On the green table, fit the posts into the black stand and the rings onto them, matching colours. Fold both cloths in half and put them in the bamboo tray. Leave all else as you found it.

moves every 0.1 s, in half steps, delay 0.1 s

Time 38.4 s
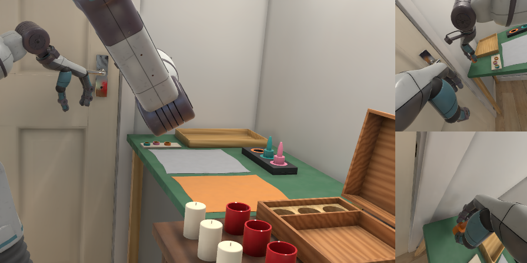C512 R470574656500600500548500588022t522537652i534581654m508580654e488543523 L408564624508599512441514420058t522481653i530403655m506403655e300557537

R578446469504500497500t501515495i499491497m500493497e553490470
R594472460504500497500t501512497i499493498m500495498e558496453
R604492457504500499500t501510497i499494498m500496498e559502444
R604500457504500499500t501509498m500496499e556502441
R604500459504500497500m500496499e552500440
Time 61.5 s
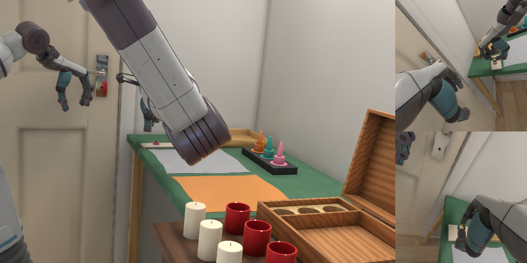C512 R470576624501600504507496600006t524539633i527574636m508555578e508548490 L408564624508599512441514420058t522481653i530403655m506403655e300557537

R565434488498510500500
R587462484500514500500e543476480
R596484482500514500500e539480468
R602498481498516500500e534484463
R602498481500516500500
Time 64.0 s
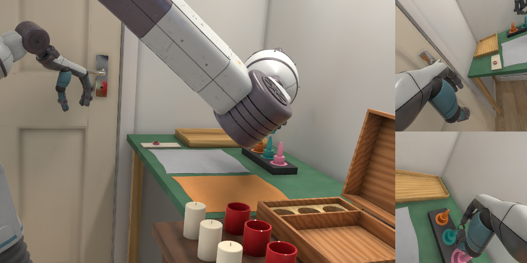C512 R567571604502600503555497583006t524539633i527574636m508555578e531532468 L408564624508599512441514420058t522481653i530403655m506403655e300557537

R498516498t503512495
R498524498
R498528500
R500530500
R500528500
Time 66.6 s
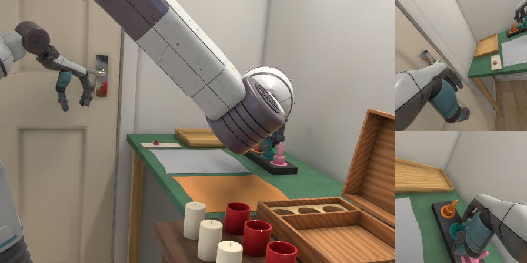C512 R567584604502600503555497583018t525531634i525584635m508555585e528536468 L408564624508599512441514420058t522481653i530403655m506403655e300557537

R494456501m500499505
R483432505m500500503
R463426511
R436440518m500500501
R415462522
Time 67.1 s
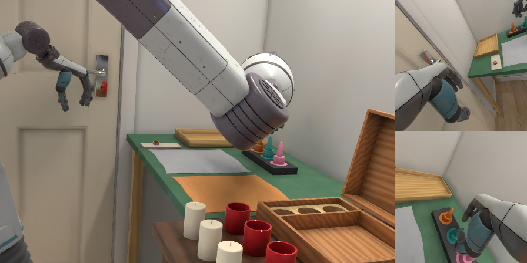C512 R563571605503600503555496583016t524533633i526584635m508554592e530534468 L408564624508599512441514420058t522481653i530403655m506403655e300557537

R405484524e482516526
R401494526e479518528
R399500527e473522531
R401500524e470522534
R399500525e466522535
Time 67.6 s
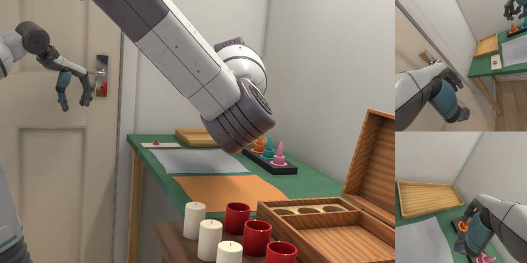C512 R538566612503600503555496583016t524533633i526584635m508554593e525538475 L408565624508599512441514420058t522481653i530403655m506403655e300557537

R401500526e464522539
R399500527e462522539
R399502525e461522542
R399498525e459520542
R401502524e457518542
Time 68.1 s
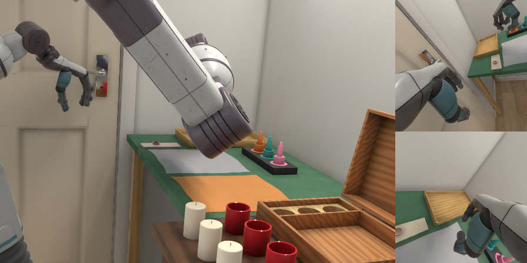C512 R511566619503600503555496583016t524533633i526584635m508554593e515544485 L408564624508599512441514420058t522481653i530403655m506403655e300557537

R401502524e455516545
R403506526e453516543
R403518524e450520538
R416538519e452520525
R442564515e461522507
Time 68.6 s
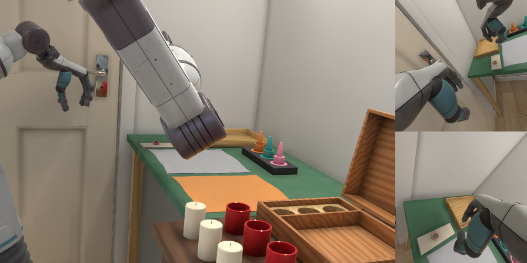C512 R483569627502600502555497583016t524533633i526584635m508554593e501550498 L408565624508599512441514420058t522481653i530403655m506403655e300557537

R467572508e471520495
R486560503e484516489
R496532501
R500514500
R500506498
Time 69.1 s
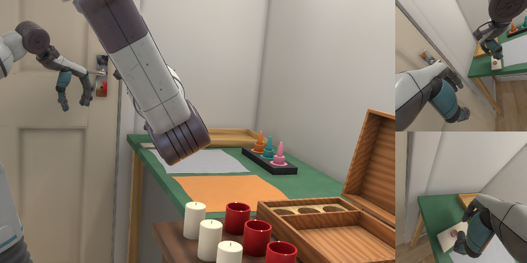C512 R476583629503600502555497583016t524533633i526584635m508554593e496553497 L408564624508599512441514420058t522481653i530403655m506403655e300557538

hold
hold
R502508500
R502518500
R500534500
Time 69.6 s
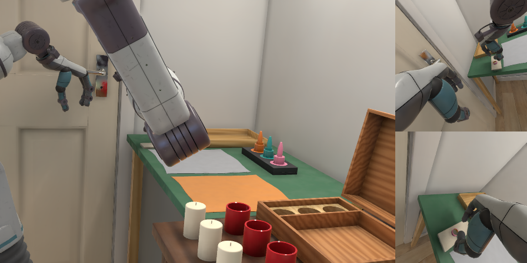C512 R476584628502600502555497583016t524533633i526584635m508554593e496553496 L408564624508599512441514420058t522481653i530403655m506403655e300557537

R500542502
R500538500502500502500
R500528500t500501500i500498500
R502520500t500505500i500495500
R500516500
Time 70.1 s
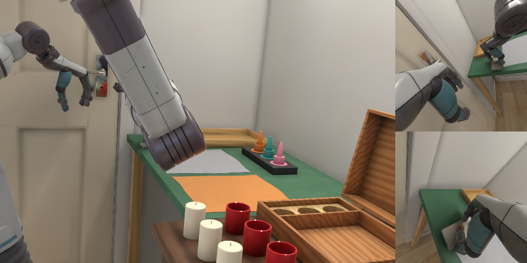C512 R477593629502600503555497583015t524533633i526583635m508554593e494556494 L408564624508599512441514420058t522481653i530403655m506403655e300557537

R500508500i501495500
Ri500495500
hold
Rt500498500i500499500
Rt501504498i501495498m500500497
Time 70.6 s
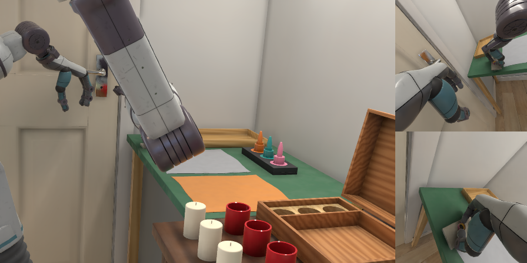C512 R477594629502600503555496583008t524537633i526577635m508554593e494556494 L408565624508599512441514420058t522481653i530403655m506403655e300557537

Rt502509496i502490495m500499496
Rt502511496i502489495
Rt501513496i502488495m500500496
Rm500500496
Rm500500496
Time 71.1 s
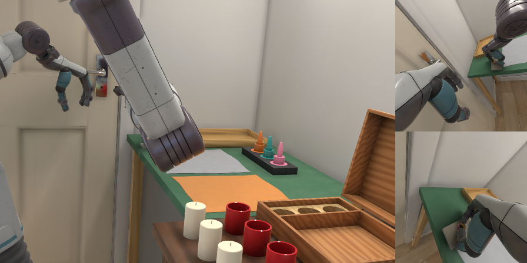C512 R477594629502600503555496583005t524539632i527575634m509554589e494556494 L408565624508599512441514420058t522481653i530403655m506403655e300557537

Rm500500496
Rt502512495m500500496
R500502500
R500494500m500500497
R500480500e509492506
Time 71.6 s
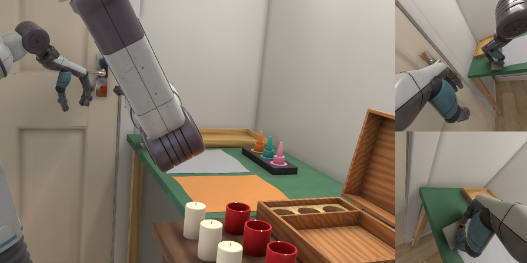C512 R477594629502600503555496583005t524539632i527575635m509554582e494556494 L408565624508599512441514420058t522481653i530403655m506403655e300557537

R502454500m500501498e514488512
R502432500e515484516
R506416497m500502498e518482519
R515404495498502500500e524478520
R542418484
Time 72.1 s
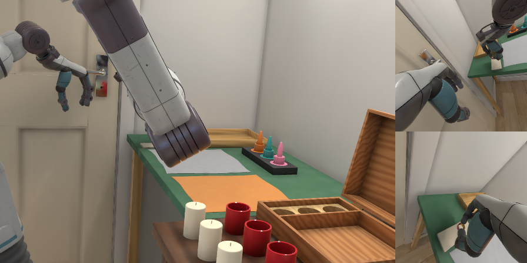C512 R477581628502600504555496583006t524539633i527575635m509555579e497553496 L408564624508599512441514420058t522481653i530403655m506403655e300557537

R568440473498502500500
R589466465
R596486460500502500500t501514494i502487494e552484450
R600500459e551484444
R600500459500504500500e547482445
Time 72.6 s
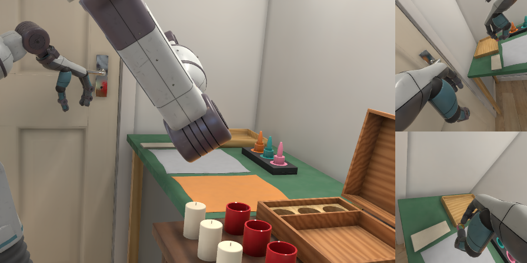C512 R495567621502600503557496582006t525539633i527575635m509556578e508548490 L408565624508599512441514420058t522481653i530403655m506403655e300557537

R598500460
R598500460498502500500
R598502460498502500500
R600500459500504500500
R600500459e537476446
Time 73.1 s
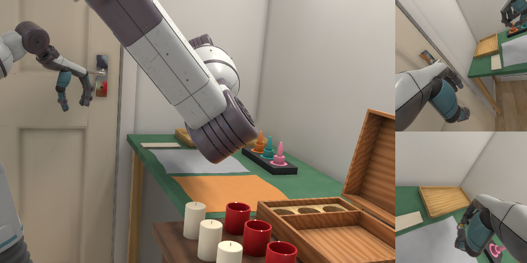C512 R524567608502600502559497581006t525539633i526575636m509556578e521542472 L408564624508599512441514420058t522481653i530403655m506403655e300557537

R598500460500502500500e538474450
R598500460500504500500e532474453
R598500460e528474454
R601500461e527474456
R600502459500502500500e525474461
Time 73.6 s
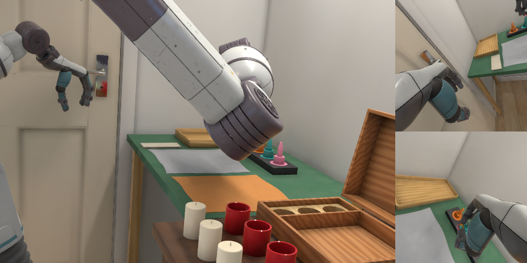C512 R547567598502600503561497579006t525539633i526575636m509556578e528537462 L408564624508599512441515420058t522481653i530403655m506403655e300557537

R596506460500504500500e522476463
R589506465e519478468
R562518474
R534524484
R513516494
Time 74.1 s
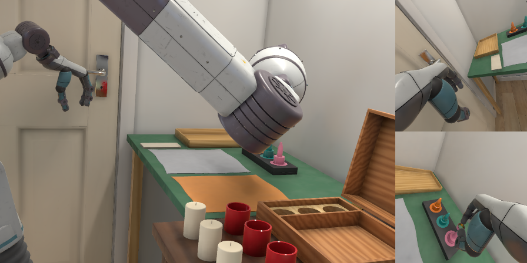C512 R571569588502600502562497578006t524539633i526575636m509556578e533531454 L408565624508599512441514420058t522481653i530403655m506403655e300557537

hold
R500498502500502498500
R498500500
hold
R500502500
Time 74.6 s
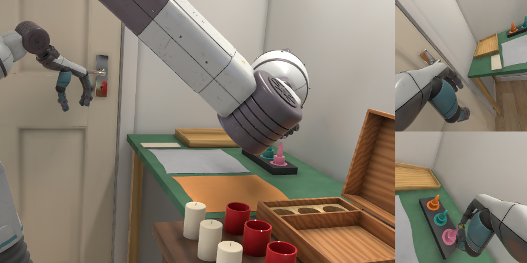C512 R572571588502600502563497578006t524539633i526575636m509556578e533531453 L408564624508599512441514420058t522481653i530403655m506403655e300557537

R500508500
R500516500502498500500
R500524500
R500528498
R498530498
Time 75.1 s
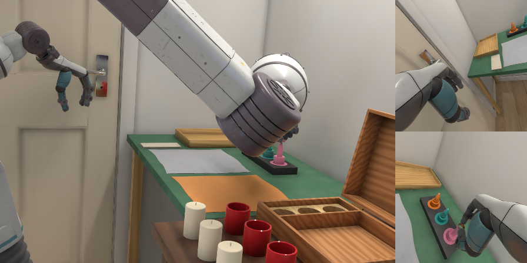C512 R572575588502600503562496578006t524539633i526575636m509556578e531533452 L408565624508599512441514420058t522481653i530403655m506403655e300557537

R500530500
R500530500
R500528500
R500526500
R500520500
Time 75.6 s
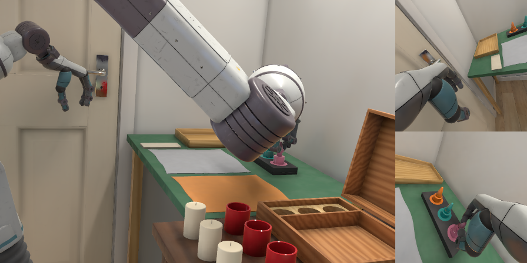C512 R572582588502600503562496578006t524539633i526575636m509556578e530535452 L408564624508599512441514420058t522481653i530403655m506403655e300557537

hold
R500504500
hold
hold
R500502500t501510496i502489495
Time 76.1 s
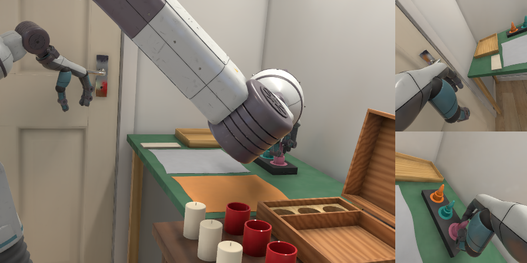C512 R572584588503600503562496578006t524539633i527575635m509556578e529536452 L408565624508599512441514420058t522481653i530403655m506403655e300557537

Rt500504499i501496499
Rt500499500i500501500
hold
Rt500499500
R498500500t500498500i499502500
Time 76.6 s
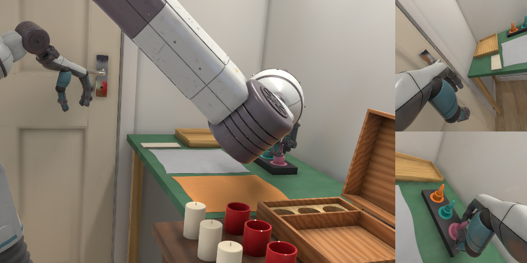C512 R573584588502600503562496578007t524538633i527576635m509556578e529536452 L408565624508599512441514420058t522481653i530403655m506403655e300557537

Rt500496500i499504500
R500500500t500492500i499509500m500499504
Rt500495500i499507500m500498508
Rt500498500m500498509
R500492500m500499509
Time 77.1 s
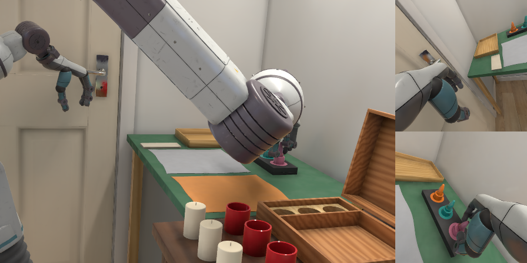C512 R572584588502600503562496578017t524532633i525584635m509554584e529536452 L408564624508599512441514420058t522481653i530403655m506403655e300557537

R500480500m500500507
R500456500
R500430500
R497414492e526470495
R484416479i500499500e525470481
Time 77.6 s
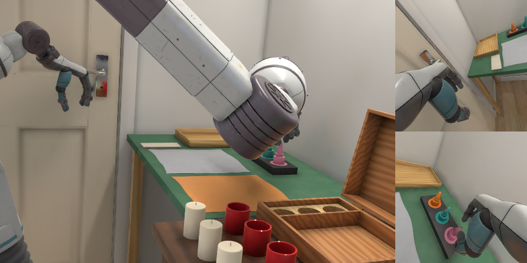C512 R572573587503600504562495578016t524532633i525584636m509554592e531533452 L408564624508599512441514420058t522481653i530403655m506403655e300557537

R476436468
R476464468
R482486477
R492498489
hold
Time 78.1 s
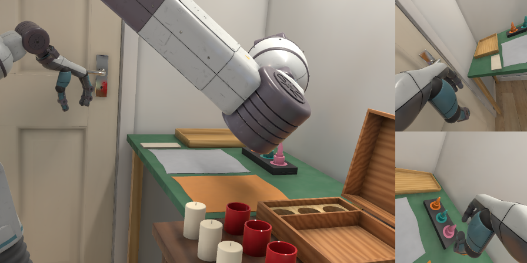C512 R567561581503600503562495578016t524532633i525583635m509554592e534529445 L408564624508599512441514420058t522481653i530403655m506403655e300557537

hold
hold
Rt500500501i500502502m500500501
Rt501494508i499510511m499501512
Rt501481518i500526518m498510535
Rt501467519i502534516m497542556
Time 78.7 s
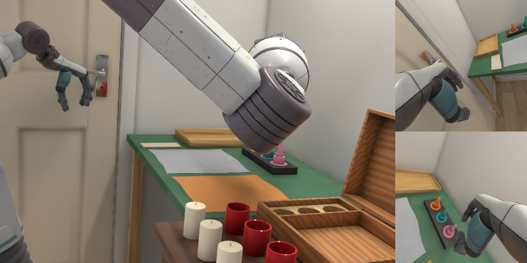C512 R567561581503600503562496578018t524531635i525587639m508554595e534529445 L408564624508599512441514420058t522481653i530403655m506403655e300557537

Rt498462511i504530508m498566548
Ri505521500m499559526
Rt497487498m501534505
Rt498494499m500518500
hold
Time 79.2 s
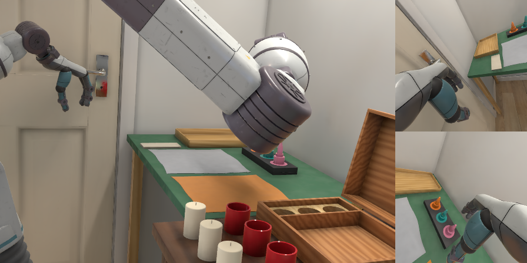C512 R567561581503600503562496578117t523489652i530629654m506622655e534529445 L408564624508599512441514420058t522481653i530403655m506403655e300557537

hold
hold
hold
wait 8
R483500497500504500500t500508501i500494501m500497499 L516500499500504500500
R462500493498510500500t500511501i500491501m500494499 L535500500498508502500
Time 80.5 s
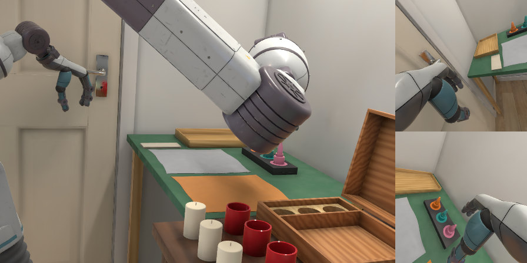C512 R567561581503600503562496578119t522487652i530630653m505630655e534529445 L408565624508599512441514420058t522481653i530403655m506403655e300557537

R433500488498516502500t500513501i500489501m500491500 L563500499498516502500
R410500486498522502500t500512500i500490500m500490500 L587500498498522502500
R395502483498526502500t500511500i500489500m500489500 L599500498499524504500
R391500483496528503500t500511500i500489500m500489500 L603498497497526505500
R391500481496528501500t500511500i500489500m500489500e464538527 L605498497496526503500
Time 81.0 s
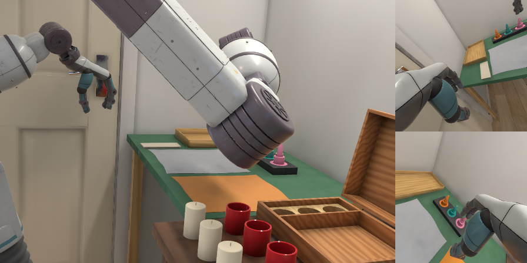C512 R545561577501600503576497565088t522506653i530612655m506616654e528536446 L428565623507599509428511432058t522481653i530403655m506403655e311561552

R391506483496526501500i500489500m500489500 L605498497496526503500
R399526484496524503500t500505500i500495500m500489500 L605500497496528503500
R412552484496522503500t500503500i500495500m500490500 L605500497496528503500
R439576489496514501500t500503500i500496500m500495500 L605500497496526501500
R467590496496508501500t500499500i500499500m500501500e467526488 L607498497496526501500
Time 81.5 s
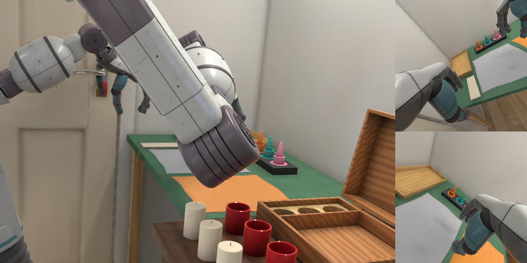C512 R519568573500600501588500547064t522516653i530600655m506599654e516548451 L456565622504600505413506451058t522481653i530403655m506403655e333562572

R489578498t500508500i500495500m500498500 L607498495498526502500
R498550498t500501500i500499500m500498500 L607498497498526502500
R500524498t500504500i500497500m500499500 L607500497496526503500e598490535
Rt499499500i500501500m500499500 L605504497496526501500
L599520496498524500500
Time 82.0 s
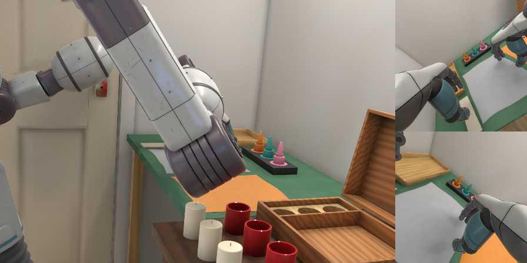C512 R517583573500600499590500545057t522519653i530596655m506598654e510552448 L485565620501600502404502473058t522481653i530403655m506403655e358560584

R500500500 L589540496498522500500
L562566497498516500500
L536580499498508500500
L512572500500504498500
L502548498
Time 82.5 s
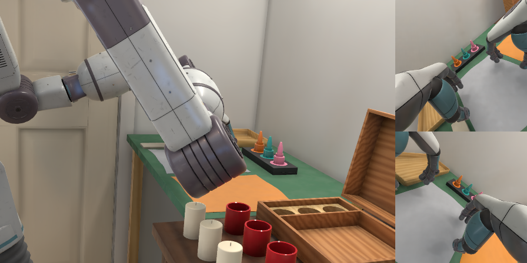C512 R517583573500600499589500545058t521519653i530597655m506597654e510552448 L502579619499600500401499488058t522481653i530403655m506403655e374558587

L498524498
hold
hold
L500502500
hold
